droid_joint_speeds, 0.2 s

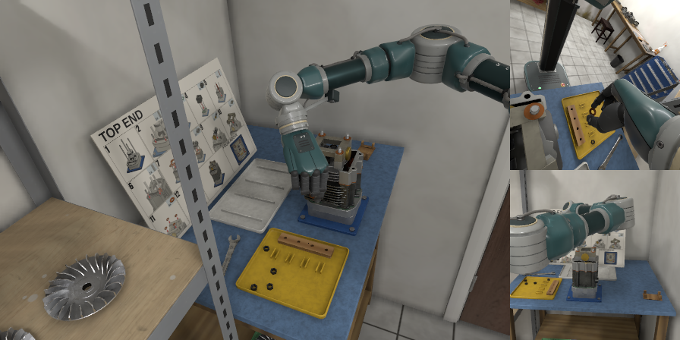R joints 100 43 -103 83 135 -88 -96, 500 -134 960, -2 0 -100, -68 73 1, 6, tips 15 32 124, 15 62 126, 7 44 73, -10 41 65, -21 39 58. Torso joints 644. Base. Camera 308 440 1443, 41 -72 -57, -90 -43 -10

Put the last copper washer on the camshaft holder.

[0.29, 0.48, 0.13, -0.04, 0.05, 0.24, 1.00, 0.97, 0.000, 0.000, 0.000, 0.000, 0.000, 0.000, 0.000, 0.000, 0.000, 0.000, 0.000, 0.000, 0.000, 0.000, 0.000, 0.000, 0.000, 0.000, 0.00]
